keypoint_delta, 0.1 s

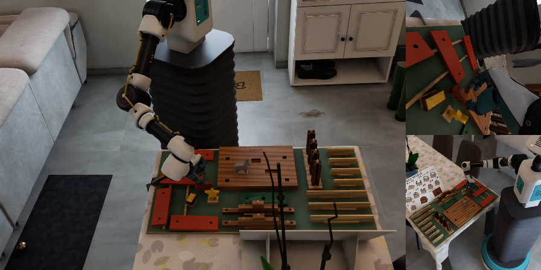R -107 1158 1076, 49 87 6, -12 0 99, 31, tips 15 24 124, 24 70 125, 6 69 125, -10 41 66, -22 39 60. Base. Camera 1254, -6 66 75, 100 9 0

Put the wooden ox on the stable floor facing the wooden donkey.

R500503500500500500500500500t500500500i500500500m500500500r500500500l500500500 B500500500
